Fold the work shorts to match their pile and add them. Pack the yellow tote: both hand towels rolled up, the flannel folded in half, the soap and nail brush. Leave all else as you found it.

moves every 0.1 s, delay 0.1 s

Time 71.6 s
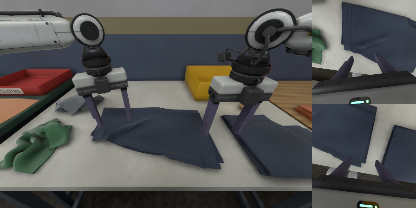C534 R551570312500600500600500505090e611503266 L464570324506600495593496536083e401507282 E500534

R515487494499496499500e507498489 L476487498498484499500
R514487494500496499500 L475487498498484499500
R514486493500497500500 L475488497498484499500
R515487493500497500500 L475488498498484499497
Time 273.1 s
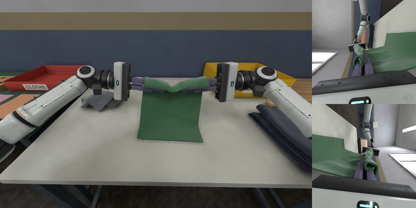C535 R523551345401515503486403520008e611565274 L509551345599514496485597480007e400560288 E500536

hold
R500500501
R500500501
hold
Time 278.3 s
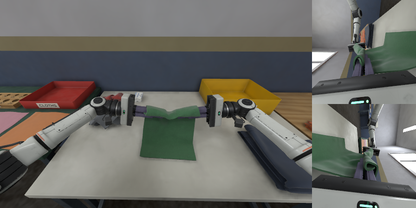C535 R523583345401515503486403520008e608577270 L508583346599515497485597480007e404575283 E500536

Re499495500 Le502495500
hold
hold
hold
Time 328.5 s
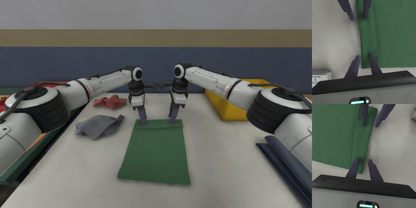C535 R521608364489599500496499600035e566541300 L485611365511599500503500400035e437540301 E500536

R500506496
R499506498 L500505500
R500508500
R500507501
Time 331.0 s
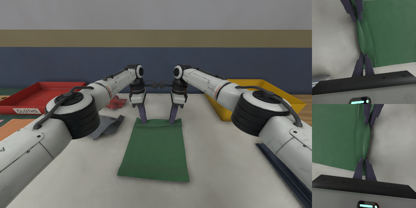C535 R521611363488599491505510599010e558543300 L485611364511599490495490401007e456543299 E500536

Le486499503
R500504501501500500500 L499503502501500500500
hold
L499503502501500500500
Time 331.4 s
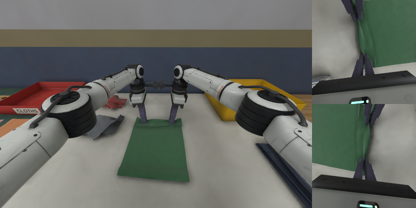C535 R521611363488599492505508600008e560542300 L485611364511599490495491401007e453542300 E500536

hold
hold
hold
R500501501505500499500 L499500503505500500500
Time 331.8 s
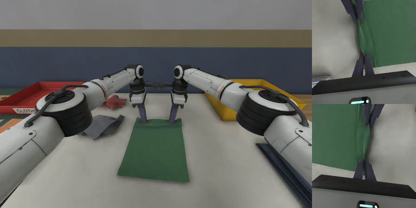C535 R521611363488599492505508600008e560542300 L485611364511599491495492400007e451542301 E500536

R501498500509500499500 L499498502509500500500
R500496499510500500500e536492497 L498496499510500499500
R500495498512500500500e532490496 L499495498512500499500
R500495497514500500500 L499494498515500499500e460486496
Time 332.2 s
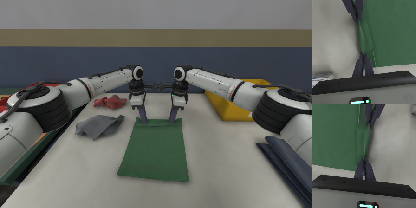C535 R521610363489599503505498600006e571541299 L485610364511599501495502400007e436540301 E500536

R501495496515500500500 L499494497515500499500
R501494496515501499500 L499493497515500499500
R500496495515501499500 L499496496516500499500
R500496496515500499500 L499497496516500499500
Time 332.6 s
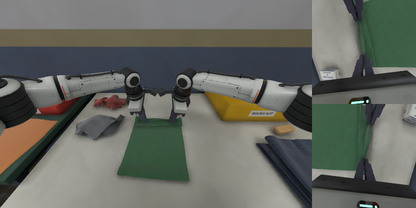C535 R521607361491596525505475597005e584536296 L485607363512596524495524403006e420534299 E500536

R501497496516500499500 L499497496515501499500
R501498496516500499500 L499498497515501500500
R500499495515501499500 L499499496515500500500
R500500495515501499500 L499500496515500499500
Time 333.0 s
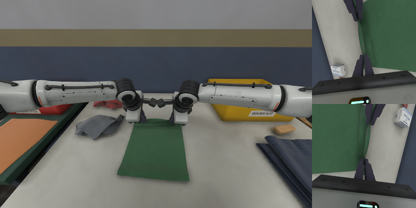C535 R521606359492588548505453588005e592535292 L485606361514588546494547412006e411532295 E500536

R500501495515500499500 L499501496516500499500
R501502495516500499500 L499502496516501500500e492507497
R501502496516501499500 L499502496516501500500e494510498
R500503495516501499500 L499502496516500499500e494515498
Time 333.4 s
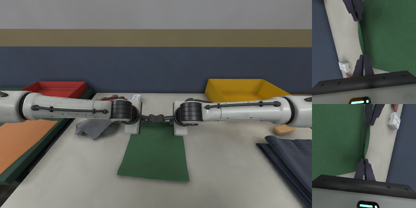C535 R521606357493574567505434575005e595538291 L485606359515574565495567426006e406534293 E500536

R499503495516500499500 L499504496516500499500e496519499
R500503495515500499500 L500504496515500499500
R500501497510501499500 L500501497510500499500
L500501498504500500495
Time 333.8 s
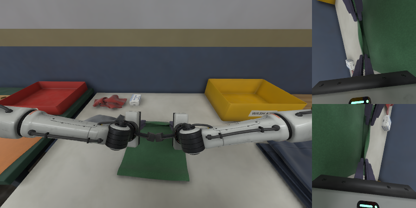C535 R521607355494557582504418557005e595544291 L485607357517557581496582443006e404541293 E500536

R500500500501500500500
hold
hold
hold
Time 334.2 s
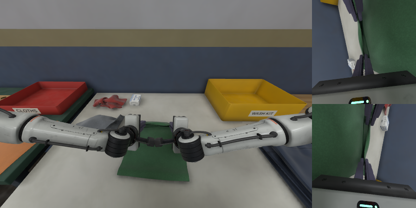C535 R521607354495554584504416554005e594546291 L485607357517554583496584446005e404543293 E500536

hold
hold
R501495500 L499495500
R501490499 L499490499
R500488498 L499488498
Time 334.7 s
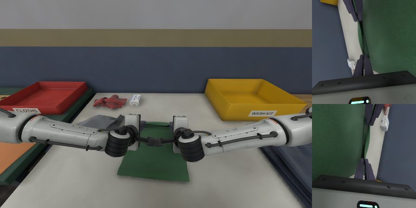C535 R521607354495554584504416554005e595545291 L485607357517554582496584446004e404542292 E500536

R500490497e498490501 L499490497
R500495492e498494501 L499495493
R500501486 L499501488
R500506487 L499506488
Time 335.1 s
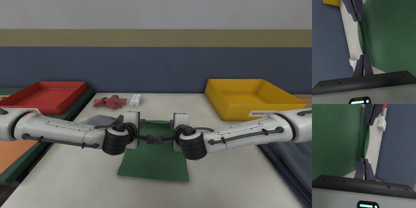C535 R521602352495554584504416554005e595542291 L485602355517554582496584446004e403540292 E500536

R500508491 L499507491
R500510493e498504501 L499509493e502503501
R500508494e498507500 L499508494
R500505496e499505500 L500505496
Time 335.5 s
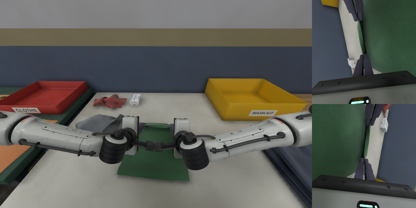C535 R520605348495554584504416554005e595544291 L484605351517554582496584446004e402542292 E500536

hold
hold
hold
L499500500500500500515
R500500500499500500514 L499500500500500500506
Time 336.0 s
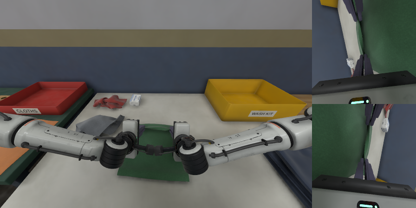C535 R520607347495554584504416554005e594546291 L484607350517554582496584446004e403543292 E500536

R500499500499500500505 L500499500
R501499500499500500510 L500499500499500500511
R500499500
R500499500499500500500 L500499499499500500500
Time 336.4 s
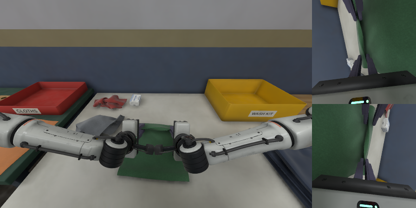C535 R520607347495555584504417555016e595545291 L484607350517555582496584445019e402543292 E500536

R499498496498500500500 L500498496498500501500
R499496491497500500500 L500496492497500501500
R499496489496500500500 L500496489496500500500
R500496491495500500508 L499496490495500500508
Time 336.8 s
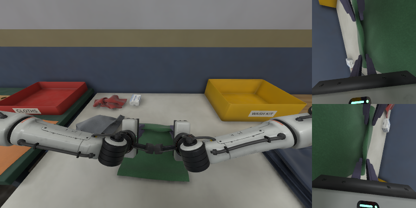C535 R520606345495557582504418557015e595544291 L484606348517557580495582443015e402541292 E500536

R500494495492500500500 L500494495492500501500
R500492499488500501506 L500492499488500501506
R500491500486500501500 L500491501486500501500
R500490500486500501505 L500490500486500501506
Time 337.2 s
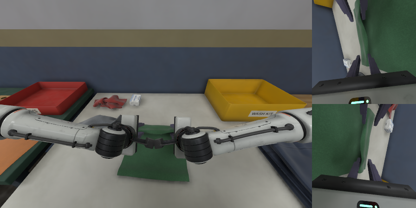C535 R520604342494567574505426567029e597540290 L484604345516567573495574433029e401536291 E500536

R500490500486500501500 L500490500486500501500
R500491500485500501504 L500491500485500501504
R500495502484500501500 L500495502484500501500
R500498504483500501504 L500498504483500501503
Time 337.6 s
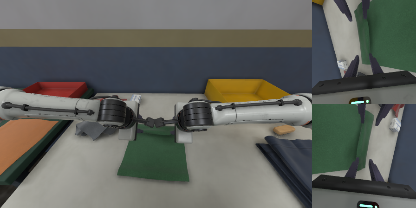C535 R520599342493581558506442581038e598534289 L484599345515581557494558419039e402529291 E500536

R500499506482500501500e490492504 L501499505482500501500
R500499506482500501504 L501499505482500501504e516496507
R501499505482500501500 L500499505482500501500e518499508
R501499504482501501504 L500498505482499501504e521501509
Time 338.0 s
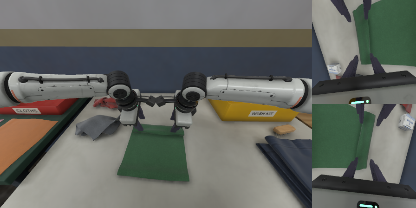C535 R520598345492593535507466594046e594531291 L484598347513593533493535406046e408526293 E500536

R500499504482500501500 L501499504482500501500
R500498504484500501500 L501498504483500501500
R500499502490500501500 L501499502490500500500
L500500501497500500500
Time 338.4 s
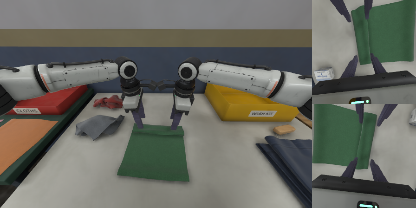C535 R520598346490599509507492599050e586532294 L484598349512599507492508401050e418528297 E500536

hold
hold
R501504501499501500510 L500504500499500500510
R500508500497501500521 L499508499497500501521
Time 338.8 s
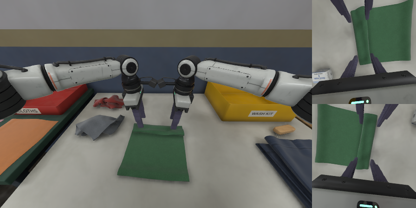C535 R520597347489599506507495600050e585533295 L484597349512599504492505400050e420529298 E500536

R500510499496500500500 L500510499497500501500
R500510499497500500521 L500510499497500500532
R500510499497500500500 L500509500497500500500
R499510499497500500500 L500509500497500500500
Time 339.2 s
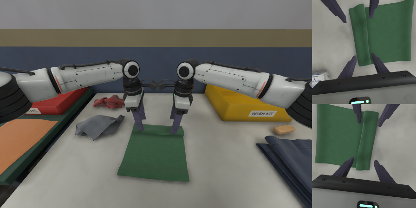C535 R520601346489599501508500600082e584535296 L484601349511599500492500400071e421531298 E500536

R500510499 L500511500498500500500
R500511499499500500500 L500511500499500500500
R500511500 L500511500
R500512501 L500512500
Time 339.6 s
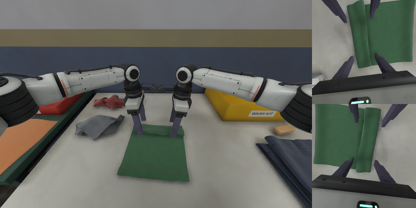C535 R520606346489599498508503600082e583538296 L484606349511599496492497400082e423534299 E500536

R500512500 L500512500
R500511500500500500494 L500511500500500500494
R500506501 L500507500
R500502501 L500502501e501498500
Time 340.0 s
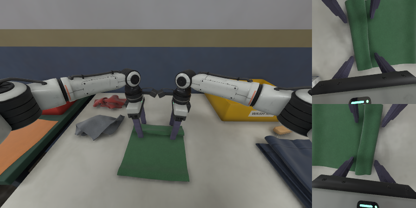C535 R520611346489599498508503600082e582540296 L484611349511599496492497400082e423537299 E500536

R500500500500500500504 L500499501500500500504e503496501
hold
hold
R500500501500500500493 L499500500500500500494
